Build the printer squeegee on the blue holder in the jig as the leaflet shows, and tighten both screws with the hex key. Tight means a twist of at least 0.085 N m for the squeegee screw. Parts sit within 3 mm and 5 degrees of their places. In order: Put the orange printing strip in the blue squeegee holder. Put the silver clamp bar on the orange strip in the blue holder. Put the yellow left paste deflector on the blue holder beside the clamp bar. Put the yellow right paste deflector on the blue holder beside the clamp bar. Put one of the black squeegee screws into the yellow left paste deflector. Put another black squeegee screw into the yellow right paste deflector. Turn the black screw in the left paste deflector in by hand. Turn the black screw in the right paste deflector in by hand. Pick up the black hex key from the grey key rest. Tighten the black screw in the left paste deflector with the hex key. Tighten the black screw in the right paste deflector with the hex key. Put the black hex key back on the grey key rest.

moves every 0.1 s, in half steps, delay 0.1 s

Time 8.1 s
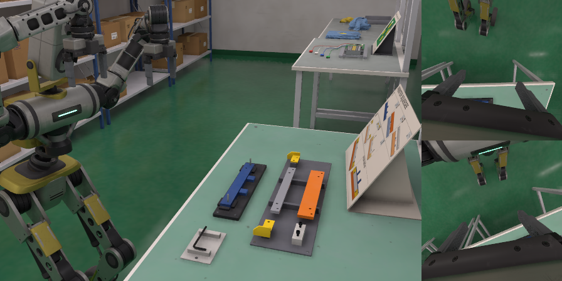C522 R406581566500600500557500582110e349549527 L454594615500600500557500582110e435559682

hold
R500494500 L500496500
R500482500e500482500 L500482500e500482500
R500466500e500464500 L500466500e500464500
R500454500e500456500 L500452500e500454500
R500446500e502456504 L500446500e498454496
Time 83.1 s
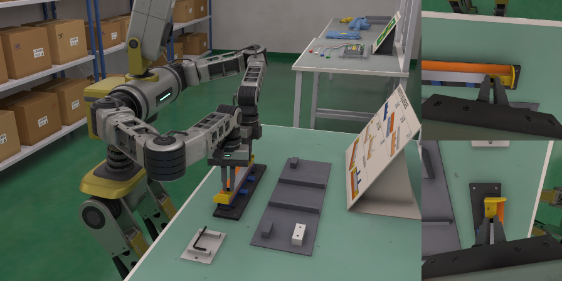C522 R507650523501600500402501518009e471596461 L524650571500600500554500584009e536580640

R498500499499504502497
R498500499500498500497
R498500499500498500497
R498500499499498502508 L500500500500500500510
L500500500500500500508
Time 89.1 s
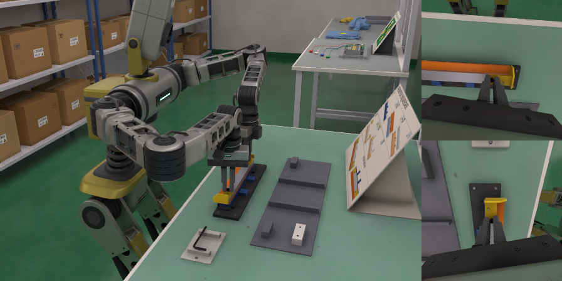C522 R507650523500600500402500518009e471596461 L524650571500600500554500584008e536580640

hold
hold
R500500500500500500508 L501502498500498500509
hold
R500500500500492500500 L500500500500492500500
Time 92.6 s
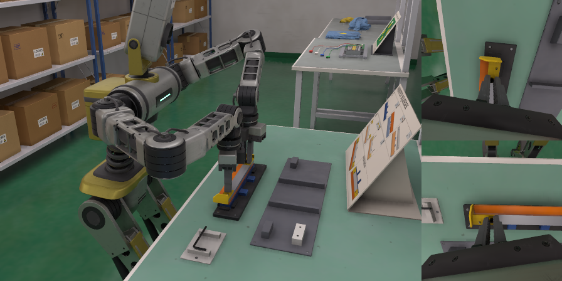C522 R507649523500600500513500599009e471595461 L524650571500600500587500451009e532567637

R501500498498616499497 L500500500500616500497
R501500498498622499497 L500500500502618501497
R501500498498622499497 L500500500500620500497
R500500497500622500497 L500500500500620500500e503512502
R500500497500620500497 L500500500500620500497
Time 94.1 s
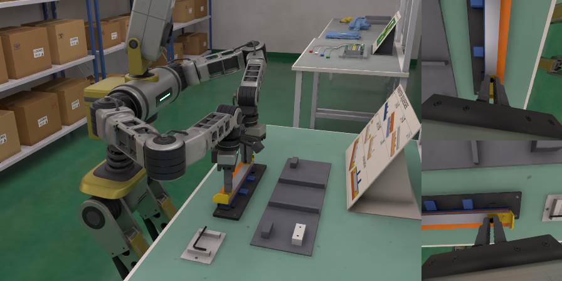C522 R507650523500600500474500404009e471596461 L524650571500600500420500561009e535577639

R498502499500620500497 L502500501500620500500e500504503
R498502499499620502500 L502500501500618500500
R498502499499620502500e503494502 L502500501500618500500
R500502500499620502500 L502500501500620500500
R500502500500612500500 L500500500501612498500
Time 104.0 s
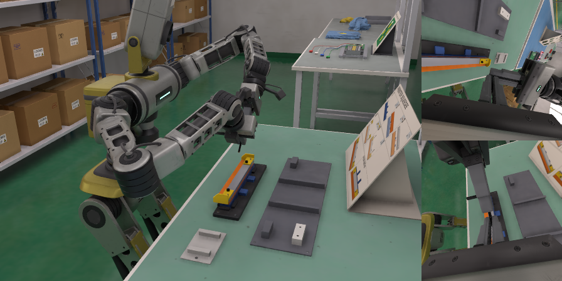C522 R517619540524571567594500466005e457601453 L518614543475570433478428434004e528565652

hold
R500500500501500498500
hold
hold
R500500500500500500521
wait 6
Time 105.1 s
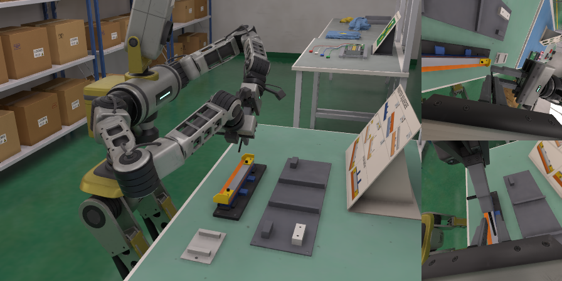C522 R517619540524571566594500466026e457601453 L518614543475570433478428434004e528565652

hold
R498496496
R496488489
R490478473
R485470456
R479472442 L501502506506498499500
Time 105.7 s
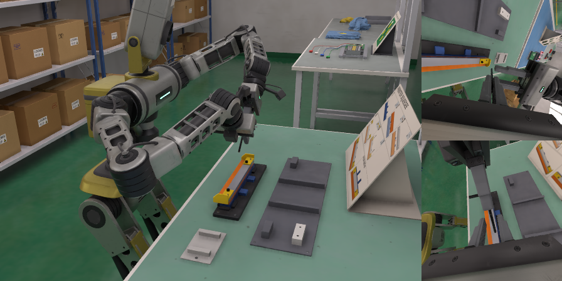C522 R516617537524571567594500466026e454600452 L518614543475570433478428434004e528565652

R476482429 L503508520518494499500
R472490417 L504512531530488500500
R472496411 L507514538536482502500
R468500409 L507514540538478503500
R468500409 L508514543539476502500
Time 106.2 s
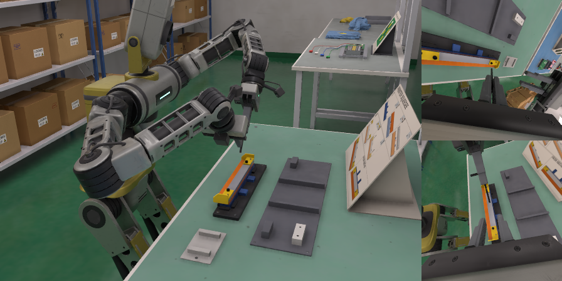C522 R510612517524571567594500466026e437598448 L519616549480581445484442420004e525558650

R471500416 L508514543540474500500
R474502425 L509516542538474499500
R480500440 L507516540537474498500e476456469
R486500459 L506518542535474496500
R491500476 L508522543535472494500
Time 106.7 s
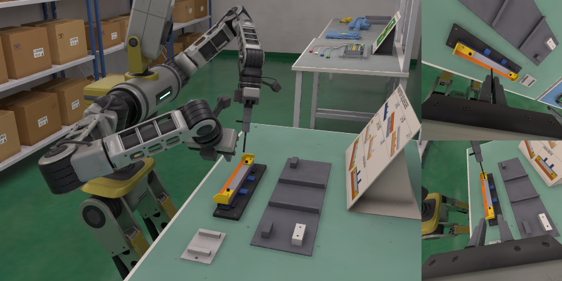C522 R502612496524570567594500466026e421595448 L522620560490596473506473404004e520547644

L508526543536472492500
L506528535530476493500
L503530522519482494500
L500524513510488497500
L501512506503494500500
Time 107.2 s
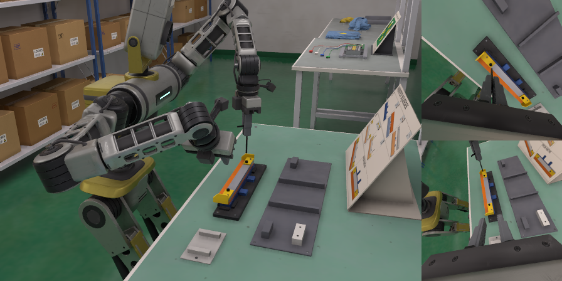C522 R501612493524571567594500466026e419595448 L523627570499600499527499404004e515540635

hold
hold
hold
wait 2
L498504499500514500500
L500508497500528500500
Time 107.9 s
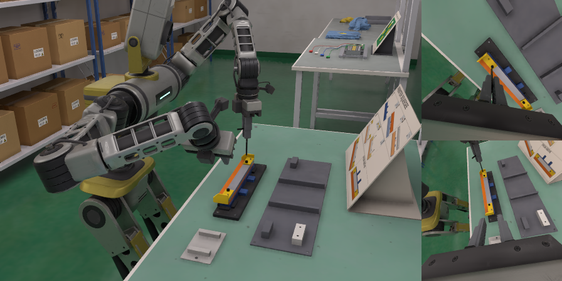C522 R501612493524571567594500466026e419595448 L523629571499600500530500405004e515540634

L501512498500544500500
L500512500498552499500
L498512499498548499500
L498512499500536500500
L500510500500520500500
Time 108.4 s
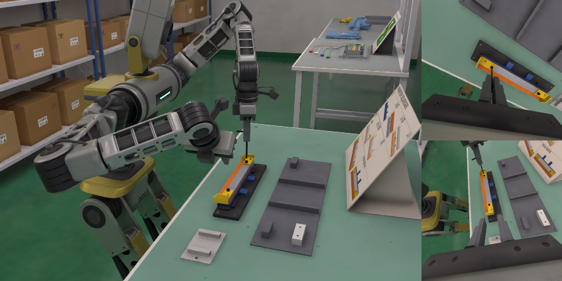C522 R501612493524571567594500466026e419595448 L523631570500600500492500400004e519544635

L500508500
L500506500
L500506500
L500506500
L500506500500506500500
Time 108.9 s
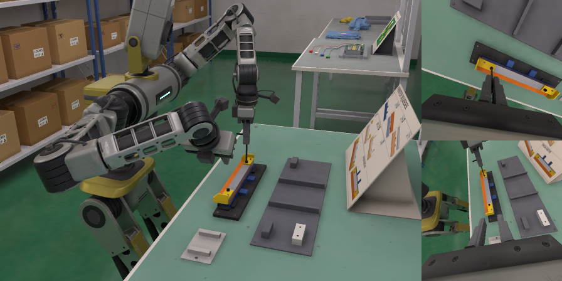C522 R501612493524571567594500466026e419595448 L523633570500600500484500401004e520545635

L500506500500540500500
L500504500500576500500e514520508
L500500500499594502500
L500500500499598502500
L500500500500598500500
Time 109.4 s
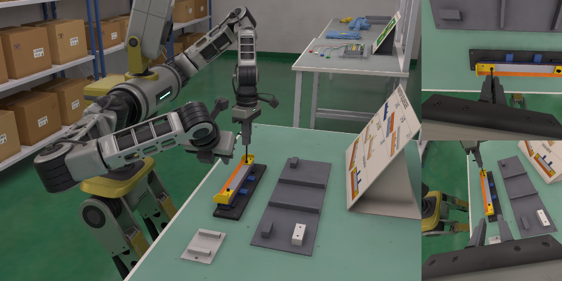C522 R501612493524571567594500466026e419595448 L523634571500600500441500419004e523549636

L500500500500598500500e513522510
L500500500500598500500
L502500501499598502500
L502500501499596502500
L500502500500596500500e511520506
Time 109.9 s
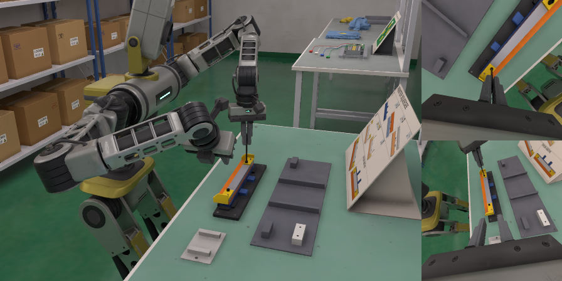C522 R501612493524571567594500466026e419595448 L524634571500600500400500497004e527556639

L501502498500598500500
L501502498500598500500
L501502498500588500500e506516505
L500502500500578500500
L500502500500570500500
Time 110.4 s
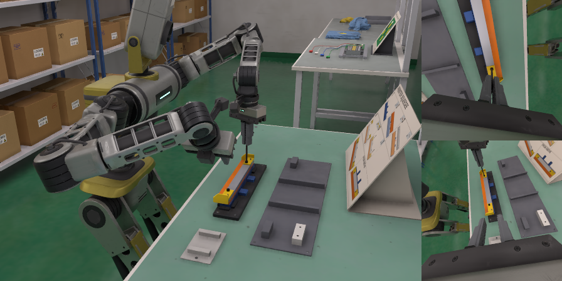C522 R501612493524571567594500466026e419595448 L524634571500600500434500575004e530561640

L500500500500564500500
L500500500500556500500
L500500500502550501500e503506500
L500500500502546501500
L500500500500540500500
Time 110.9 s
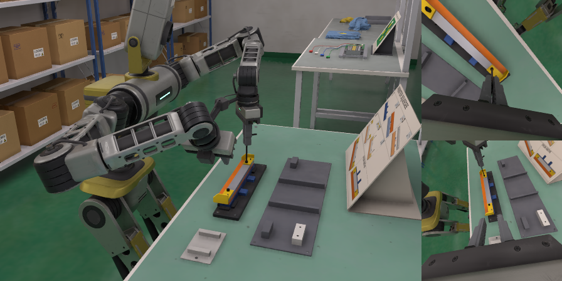C522 R501612493524571567594500466026e419595448 L524634571500600500483500599005e531565641

L500500500500534500500
L500500500502528501500
L500500500502516501500
hold
hold
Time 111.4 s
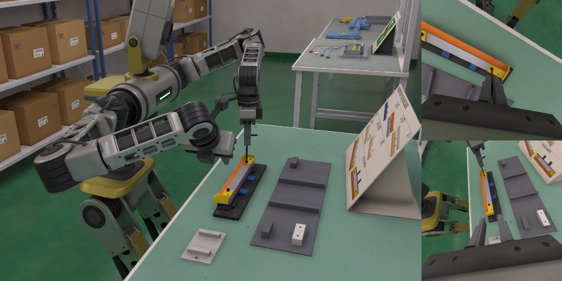C522 R501612493524571567594500466026e419595448 L524634571500600500509500600005e532566641

L500500500502476501500
L500500500502454501500e496486495
L500500500501458498500
L499498502501474498500
L500486500
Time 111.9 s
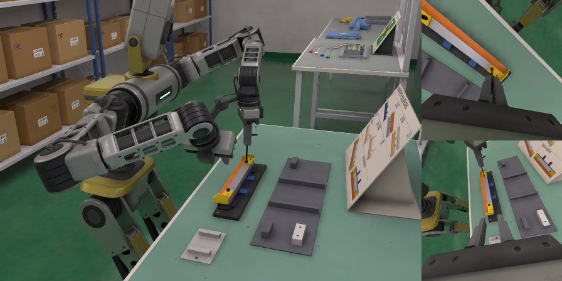C522 R501612493524571567594500466026e419595448 L524634571500600500486500599005e531564641

L498474496500494500500
L491468476500476500500
L482470451500454500500
L480478440500430500500e491466438
L480488440497410500500e487466438
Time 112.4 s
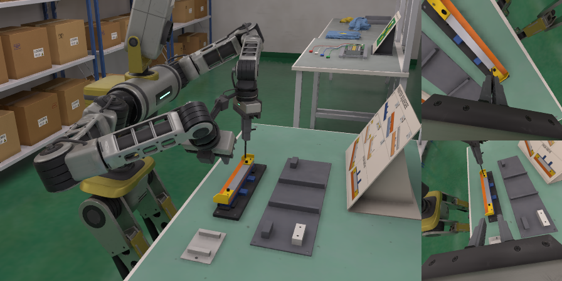C522 R501612493524571566594500466026e419595448 L522628566500600501464499593004e530560636

R500500500 L480494440497402500500e482468437
L480498440498400499500e478470436
L479498442500400500500e476472435
L479498442500400500500e472474437
L479498442498400499500e470476437
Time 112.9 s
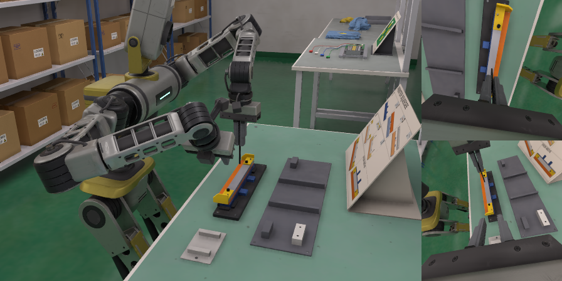C522 R501612493524571567594500466026e419595448 L516626549500600501405500532004e525552618

L479500442498400499500e466478439
L482500444500400500500e463478440
L482500447500400500500
L485500454498400499500
L486502459498400499500
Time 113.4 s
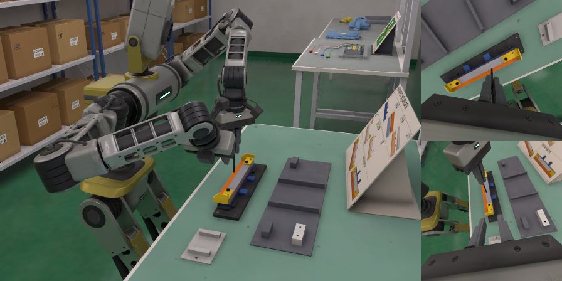C522 R501612493524571567594500466026e419595448 L511626534500600501418500443004e515546601

L488502466500400500500
L490504467500404500500
L490508470498420499500e476500469
L491510476498440499500e496512479
L494508488499466502500
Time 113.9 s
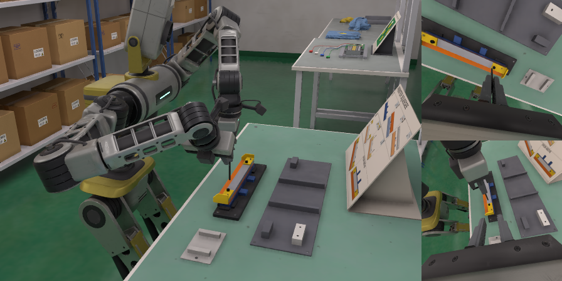C522 R501612493524571567594500466026e419595448 L508627525500600500490500400004e506544591

hold
hold
hold
hold
L500508500501518498500
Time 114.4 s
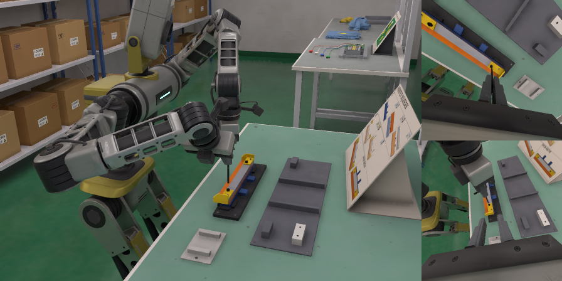C522 R501612493524571567594500466026e419595448 L507628523500600500505500400004e507545590

L500514503501536498500
L499518504502542501500
L500518503500538500500
L500514500500524500500
L500508500
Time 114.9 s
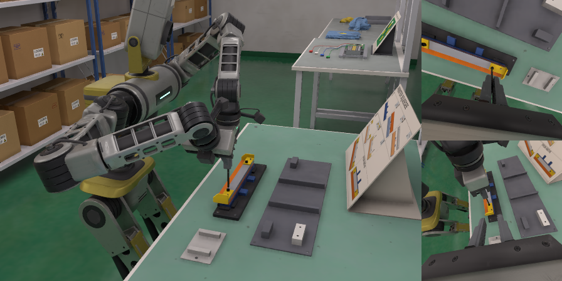C522 R501612493524571567594500466026e419595448 L507632524500600500476500403004e509548590

L500506500500502500500
L500508500
L500506500
L500506500500506500500
L499504502500540500500
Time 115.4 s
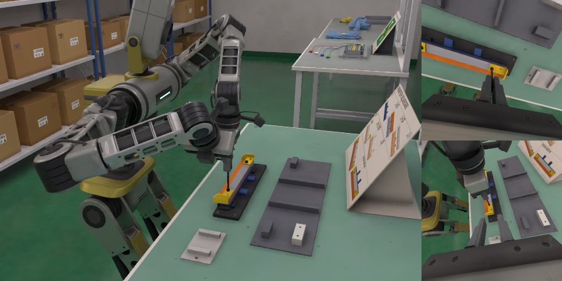C522 R501612493524571567594500466026e419595448 L507634524500600500473500404004e510549589

L500502503500578500500
L500502503502596501500
L502502501502598501500
L502502501502598501500
L502502501500598500500
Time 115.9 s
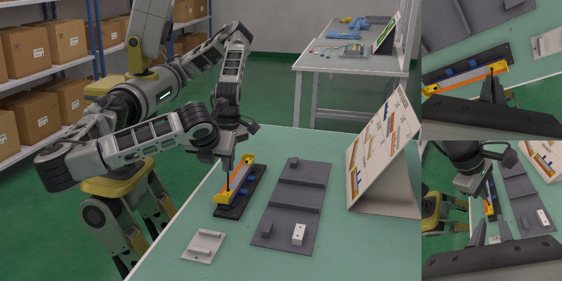C522 R501612493524571567594500466026e419595448 L507634524500600500415500447004e516554591

L500502503500598500500
L502502501502600501500e515522504
L500502500502600501500
L500502500502598501500
L500502500500598500500
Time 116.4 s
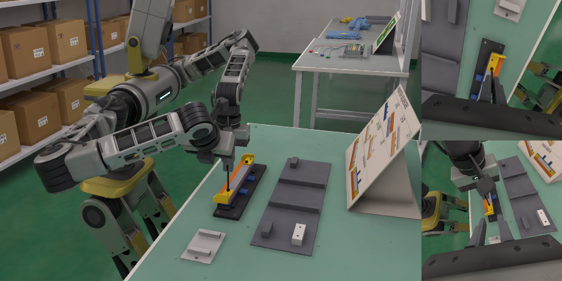C522 R501612493524571567594500466026e419595448 L507634524500600500406500535004e521561592

L502502501500598500500
L500502500500590500500
L500502500502578501500
L500502500502570501500
L500502500502564501500e503508500
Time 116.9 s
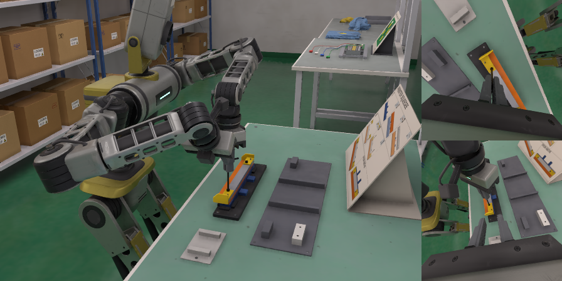C522 R501612493524571567594500466026e419595448 L507634524501600500461500592004e524567593

L500502500500558500500
L500502500500552500500
L500502500500546500500
L500502500502540501500
L499502502502534501500
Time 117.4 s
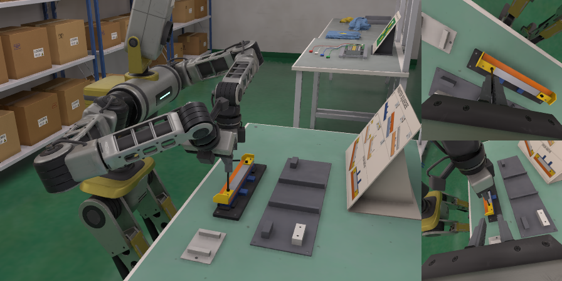C522 R501612493524571567594500466026e419595448 L507634524501600500508500600005e525569593

L499502502502526501500
L499502502502516501500
hold
hold
L499502502503512500500
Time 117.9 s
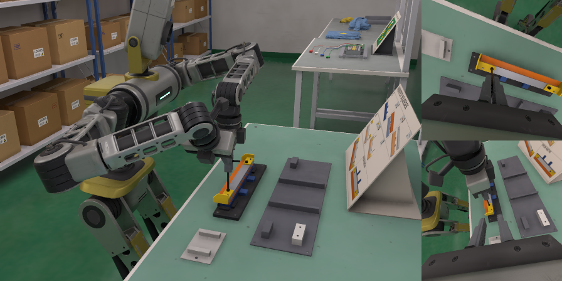C522 R501612493524571567594500466026e419595448 L507634523500600500523500597005e526570593

L499502502503520500500
L499502502502522501500
L499502502502518501500
hold
hold
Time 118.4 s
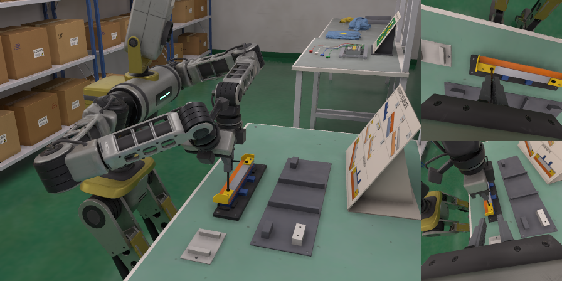C522 R501612493524571567594500466026e419595448 L507634524500600499536500593006e526571593

hold
L500502500502498501500
L500502500502472501500
L499500502501446498500
L502500501501452498500
L502498501500470500500
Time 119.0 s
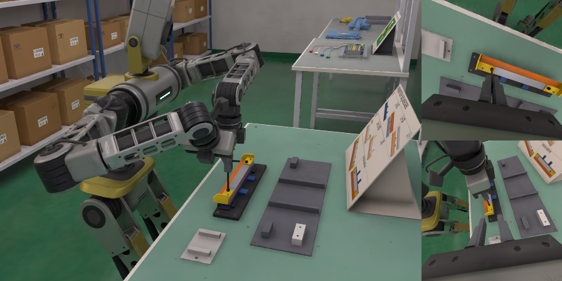C522 R501612493524571567594500466026e419595448 L507634524500600500517500599005e525570593

L502488501500486500500
L502472501498492499500
L506458509490478503500
L508454519480458510500e517472560
L513462522478434516500e519474572
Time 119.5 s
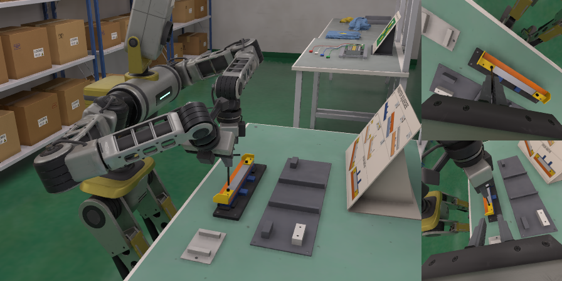C522 R501612493524571567594500466026e419595448 L508629524500600497497503600004e526567596

R500500503 L512474521480416520500
R503502512 L510482520485410524500
R510500527 L510484520485410526500
R517500548 L512486521486410532500
R524500565e544504498 L512486521488410536500
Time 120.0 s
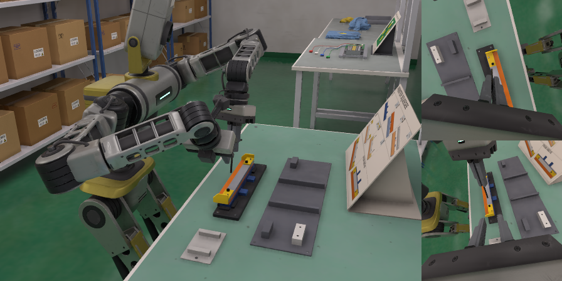C522 R502612496524571567594500466026e421595448 L511622530492597476429511570004e530562614

R527500578e553504500 L512486521490412540500
R527500580 L510488520490414540500
R527500580 L510490520492416544500e496492559
R527500580 L510488520494418548500
R525500576 L512486521493420552500
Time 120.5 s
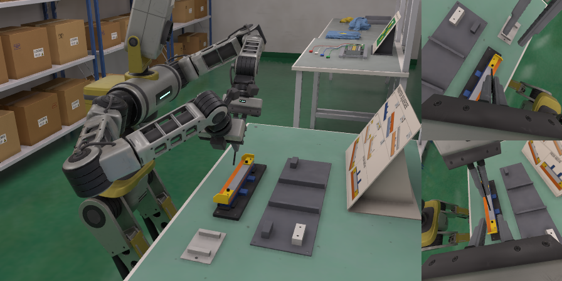C522 R509612516524571567594500466026e435598448 L514619536485589457402481496004e531561630

R524500571 L512488521495422556500
R518500556 L512488521497424558500
R512500537 L510488520498428559500
R505500516 L508488519496442552500
L510490517493458542500
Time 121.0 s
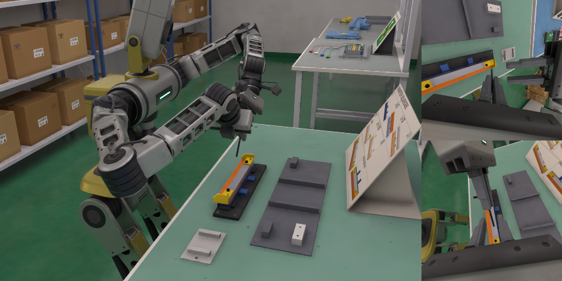C522 R514613532524571567594500466026e451599451 L517615541478577440449439440004e529562645

R500500500 L506494512496478525500
hold
hold
hold
L500500500500500500500
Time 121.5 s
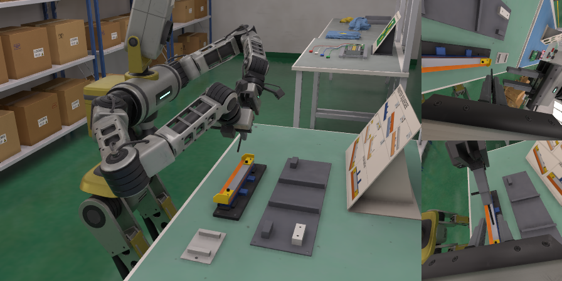C522 R515613533524571567594500466026e451599451 L518614544476571434475429434004e528565652

hold
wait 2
R501506508
R504514518
R505522526
R507526528502502501500e515504506
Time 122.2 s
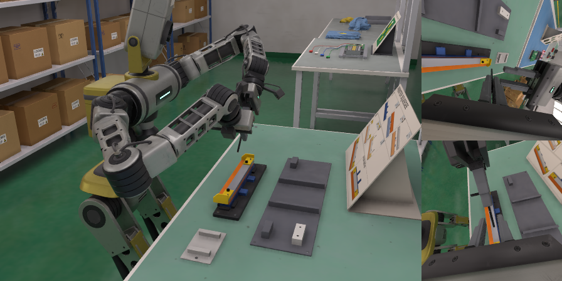C522 R515614535524571567594500466026e452600452 L518614544476571434475429434004e528565651

R506524525
R504518518
R503512510
hold
hold
